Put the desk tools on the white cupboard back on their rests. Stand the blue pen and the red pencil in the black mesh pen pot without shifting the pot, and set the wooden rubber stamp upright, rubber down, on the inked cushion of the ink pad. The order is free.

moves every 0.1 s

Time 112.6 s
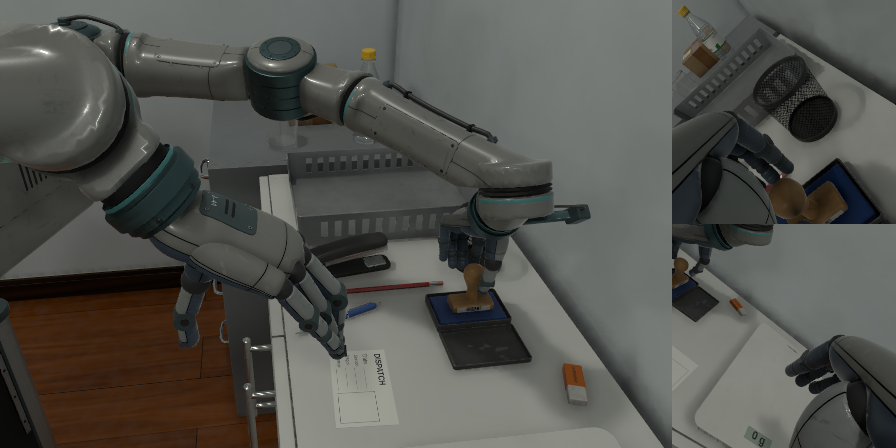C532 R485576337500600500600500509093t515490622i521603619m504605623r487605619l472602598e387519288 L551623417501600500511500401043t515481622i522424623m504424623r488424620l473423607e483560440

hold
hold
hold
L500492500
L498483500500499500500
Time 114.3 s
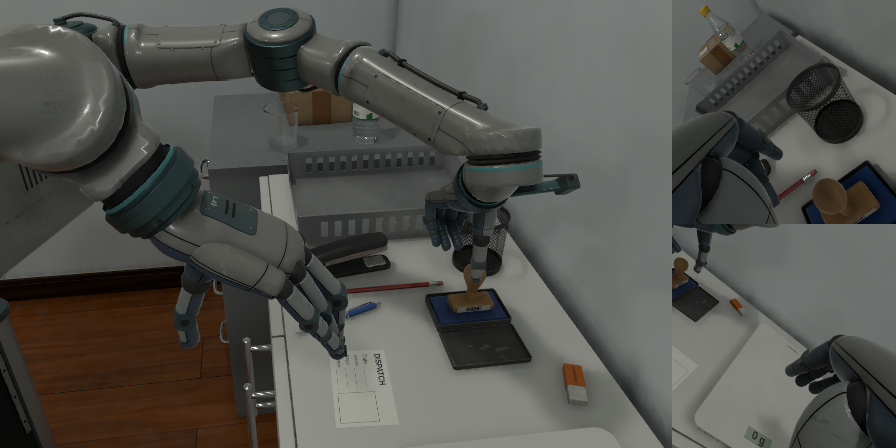C532 R485576337500600500600500509093t515490622i521603619m504605623r487605619l472602598e387519288 L545613417501600500515500401060t515504623i516401620m505457599r489459598l478454598e483552446

Lm501510484r502516474l505521469
Lm501504491r501505487l502506482
Lt500501500l502501492
L499501500t500494500i499505502r500501498l502501496
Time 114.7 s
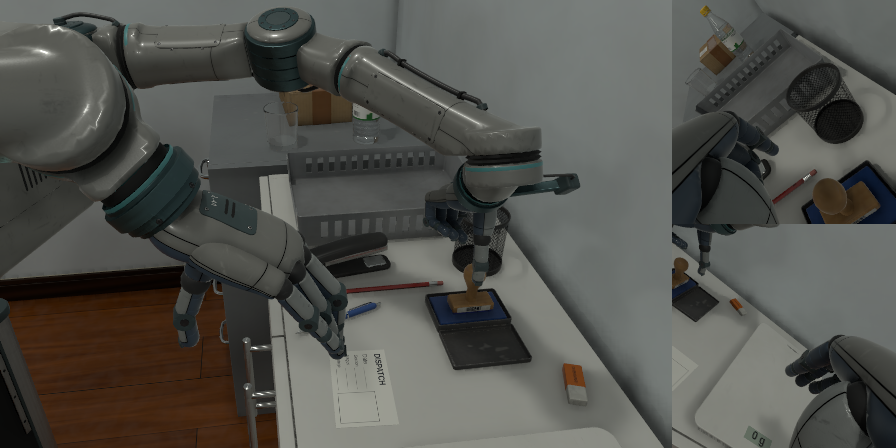C532 R485576337500600500600500509093t515490622i521603619m504605623r487605619l472602598e387519288 L545613417501600500515500401065t515510622i516397619m506463587r491468579l481466573e483552446

L493502499500498500500t500488500i499510503
L484504498500497500500t500488500
L473507496500495500500t500491498i500509501
L464510495500493501500t500490491i500510492
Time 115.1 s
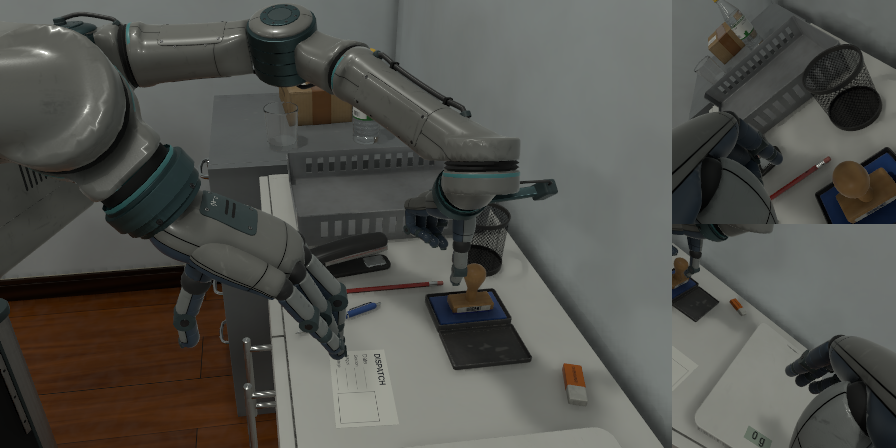C532 R485576337500600500600500509093t515490622i521603619m504605623r487605619l472602598e387519287 L536616415501600500521500402044t515495621i515410621m507463587r491469578l481468571e483552450

L459512495500492501500t500490487i501513484e499497516
L455513494500491501500t501489487i501511485e499497514
L453513493500491501500t502488490i502510491e498500515
L453513493500491501500t502489494i502510497e499504512
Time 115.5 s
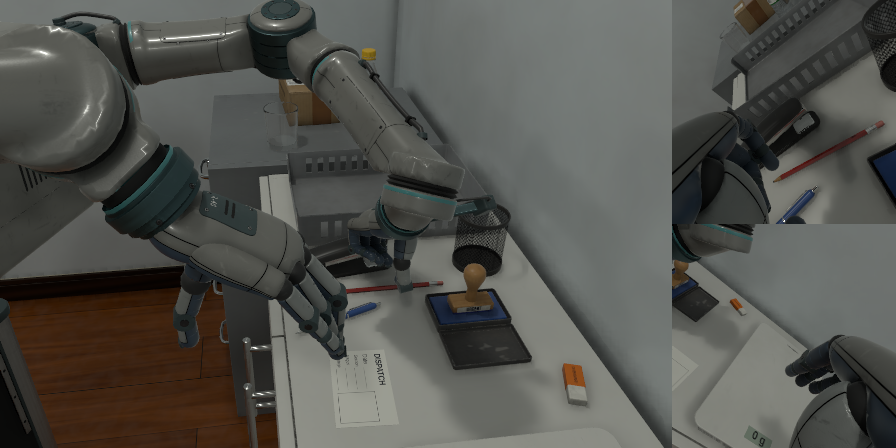C532 R485576337500600500600500509093t515490622i521603619m504605623r487605619l472602598e387519287 L517621412501600500533500406021t517480606i517425606m507463587r491469578l481468571e482551457

L453513493500491501500t500496499i500501499e499507511
L453514493500491501500t500496499i501504499m500501498r500500498l501500499e499511510
L456516493500491501500t500499500i500501500m499500500r500499500l501500500
L463518493500492501500t500497499i500505499m500501499r500500499l501500499
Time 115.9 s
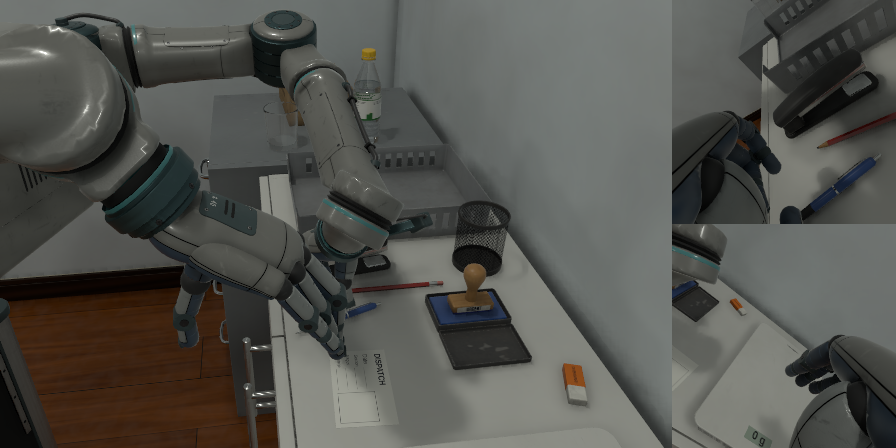C532 R485576337500600500600500509093t515490622i521603619m504605623r487605619l472602598e387519287 L498627410501600501545500411014t517476604i517429605m506464586r491468578l481468570e482556462

L479519496t500495498i501507498m500502496r500501496l502501496
L492520498t500500499i500501500m500500501r500501500l501500500
L498513500t500497499i500503499m500499500r500500499l501500500
Lt500501501i500500501m500499503r500499502l500499503
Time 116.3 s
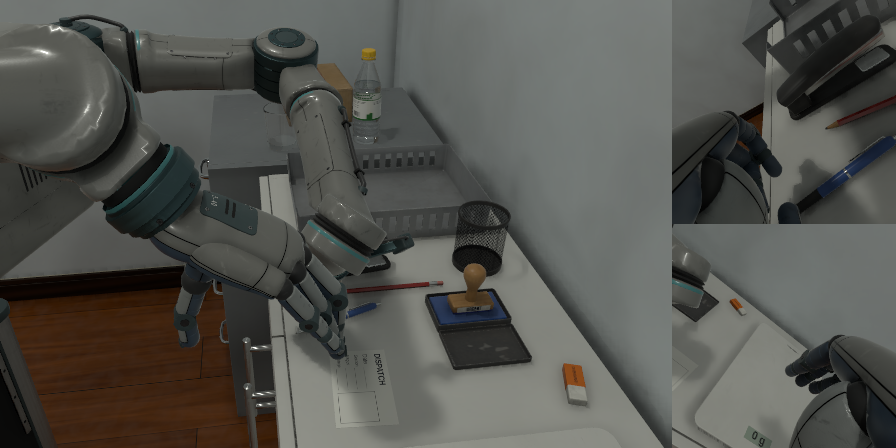C532 R485576337500600500600500509093t515490622i521603619m504605623r487605619l472602598e387519288 L494634409500600501547500412009t517472603i518433604m506464585r491469576l482468569e482562462

L500500500t500498499i500504499m500500499r500500499l501500500
Lt501501501i500499501m500499502r500500501l501499502
L500501499t500501501m500499501
L500507499499499501500t500501501
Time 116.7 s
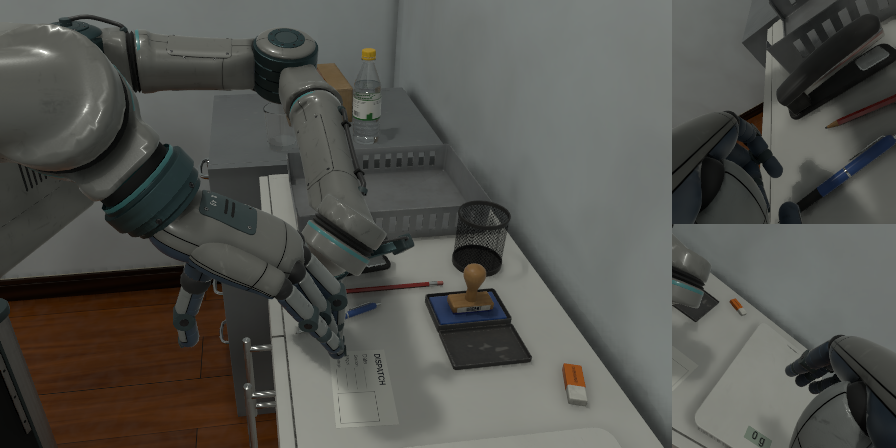C532 R485576337500600500600500509093t515490622i521603619m504605623r487605619l472602598e387519288 L494634409500600500547500412010t517473604i518433605m506464586r491469578l482468570e482562462

L500512498499498501500
L500514499
L500514499
L500511500
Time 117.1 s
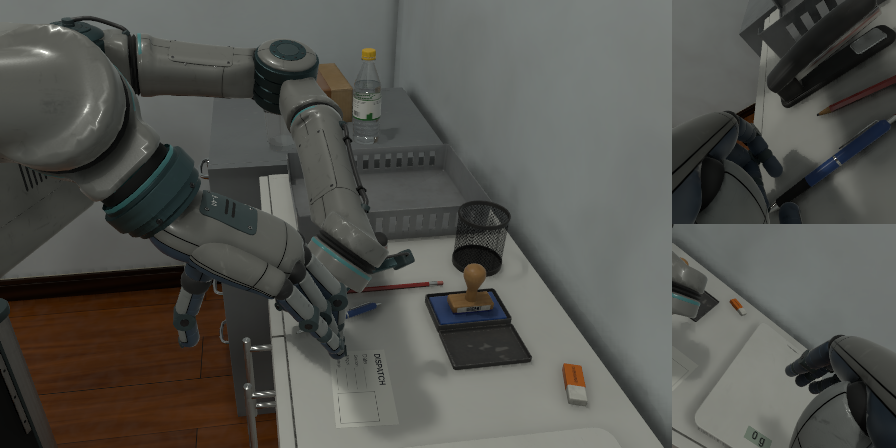C532 R485576337500600500600500509093t515490622i521603619m504605623r487605619l472602598e387519288 L494640408499600500548500412010t517473604i518432605m506464587r491469578l482468571e482566461

L500508500
hold
hold
hold
Lt500495500i500505500
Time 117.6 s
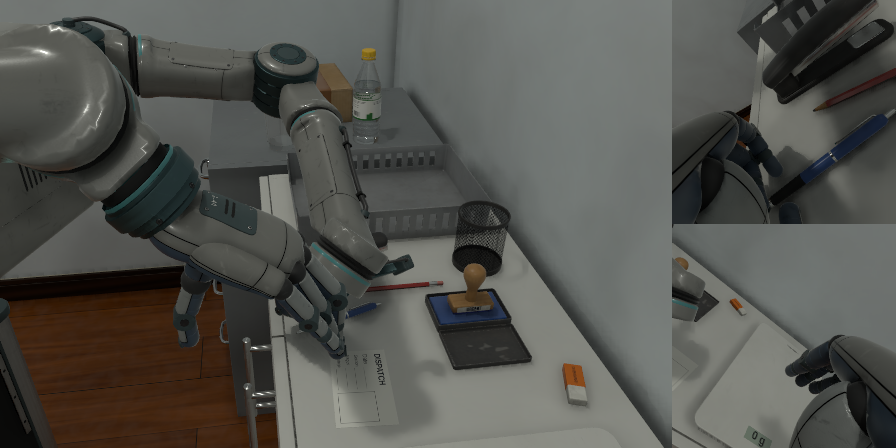C532 R485576337500600500600500509093t515490622i521603619m504605623r487605619l472602598e387519288 L494641408499600500548500412010t517473604i518432605m506464587r491469578l482468571e482567461

hold
hold
Lt500500499i500502499l501500500
L500501500t501497498i501504498m500501497r500501497l501500498
Lt500502500i500501499m499500500r500500499l501500500
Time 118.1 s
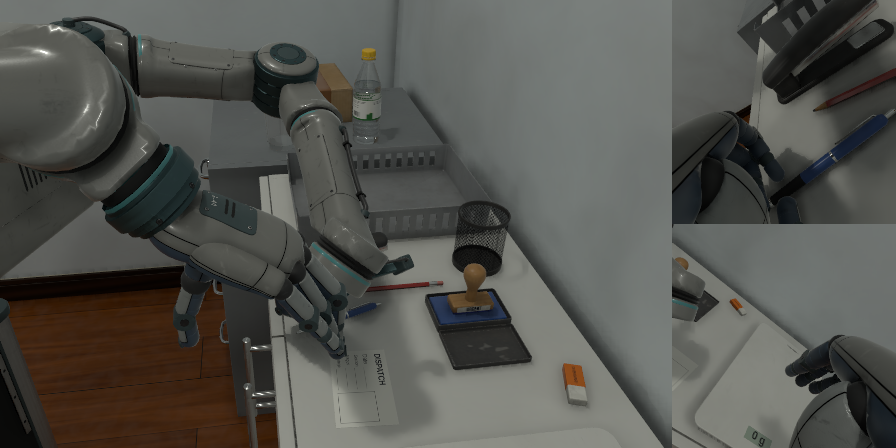C532 R485576337500600500600500509093t515490622i521603619m504605623r487605619l472602598e387519288 L494642408499600500548500412002t518468603i518438604m506464586r491469578l482468570e481567461

L500502500t500498499i500503498m500501499r500500498l500500499
Lt500500501i500498501m500500502r500500501l500500501
L500502500
hold
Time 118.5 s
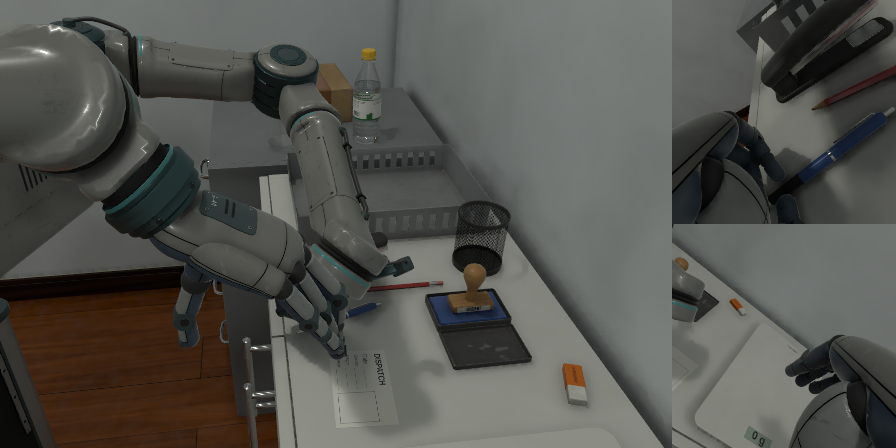C532 R485576337500600500600500509093t515490622i521603619m504605623r487605619l472602598e387519288 L494642408499600500548500412001t518467604i519438604m506464586r492469578l482468570e481568461

L500501500
hold
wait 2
L500501500
hold
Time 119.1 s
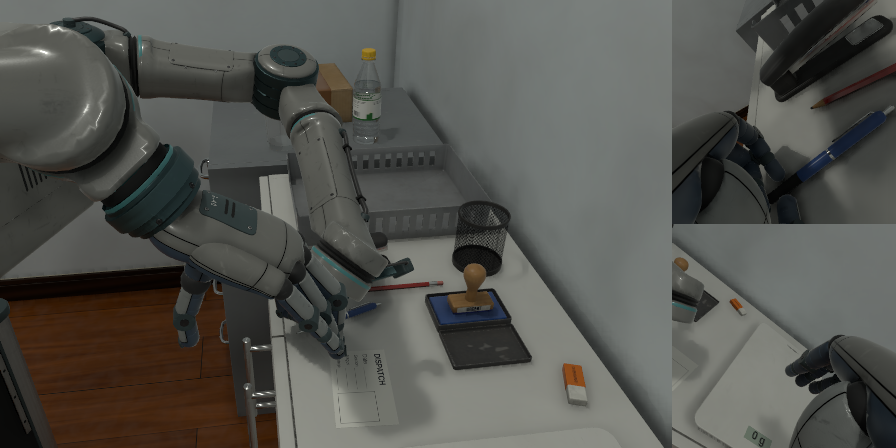C532 R485576337500600500600500509093t515490622i521603619m504605623r487605619l472602598e387519288 L494643408499600500548500412002t518467604i519437605m506464587r492469578l482468570e481568460

L500501500
L500502500
hold
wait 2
Lt499495500i500505499
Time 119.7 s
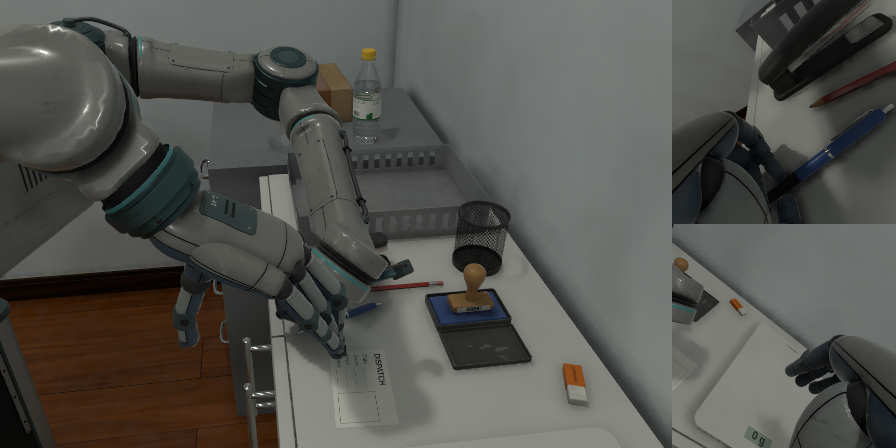C532 R485576337500600500600500509093t515490622i521603619m504605623r487605619l472602598e387519288 L494643408499600500548500412002t518467604i519437605m506464587r492469578l482468570e481569460

hold
Lt500496500
Li501504499
Lt500501500i500501500
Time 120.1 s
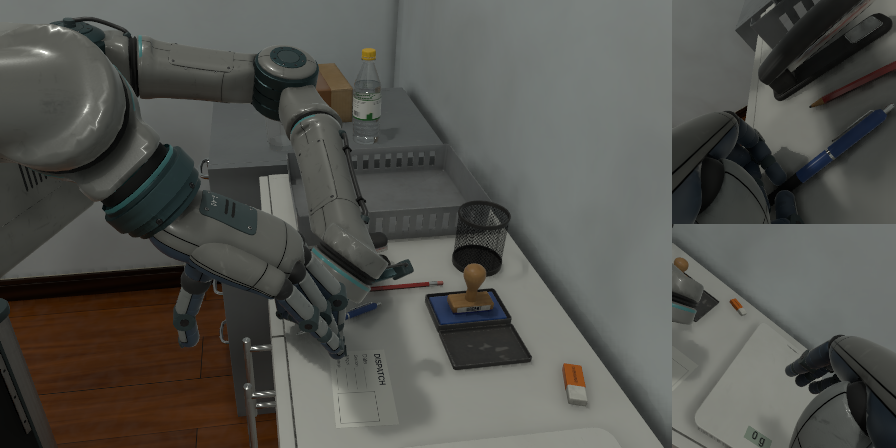C532 R485576337500600500600500509093t515490622i521603619m504605623r487605619l472602598e387519288 L494643408499600500548500412000t517463604i519442604m506464587r492469578l482468570e481569460

L500501500t500500499i500502499m500500498r500500498l501500499
Lt500498497i500502498m500502496r500501496l502501497
L500501499t501497498i501504498m500502496r500501496l502501496
L500501499t501497499m500502496r500501496l502501496
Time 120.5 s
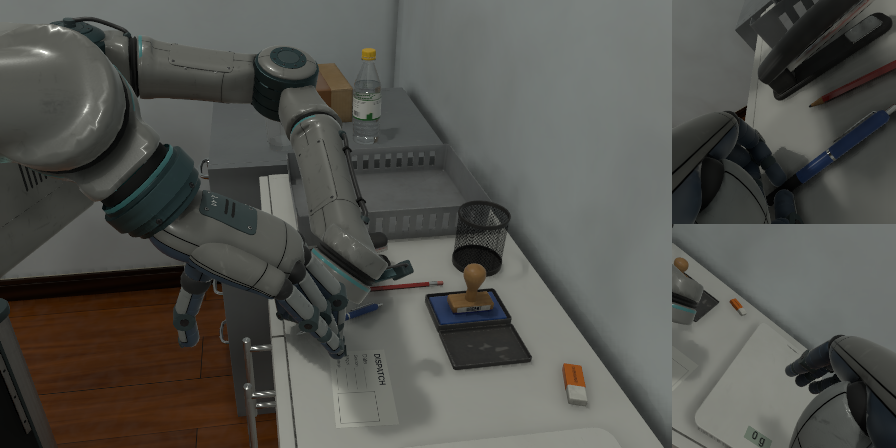C532 R485576337500600500600500509093t515490622i521603619m504605623r487605619l472602598e387519288 L494644408499600500548500412000t518463603i519443603m506466584r492470575l483469567e481569460

L500501500m500502496r500501496l501501496
L500502500t500497499m500501496r500501496l501500497
Lm500501496r500501496l501500497
L500501500m500501496r500501496
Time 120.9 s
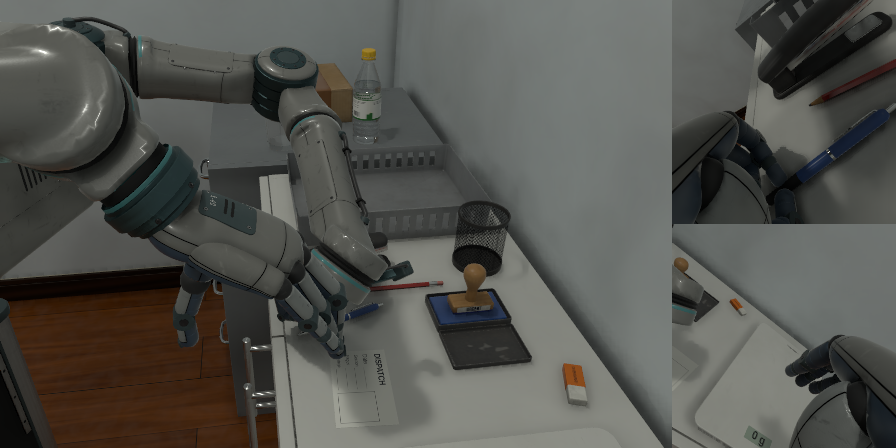C532 R485576337500600500600500509093t515490622i521603619m504605623r487605619l472602598e387519288 L494644408500600500548500412000t518462603i520444603m506467579r492471571l483470562e481569460

hold
Lm500500497r500500496l500499499
hold
hold
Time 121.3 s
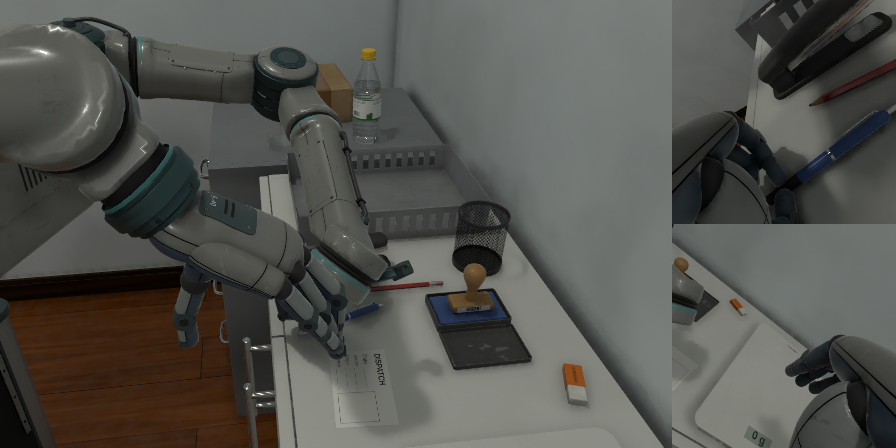C532 R485576337500600500600500509093t515490622i521603619m504605623r487605619l472602598e387519288 L494644408499600500548500412000t518462604i520444603m506468575r492471568l483469560e481569460

L500497500m500500498r500500497l501500500
L500494501
L500490501
L500486500
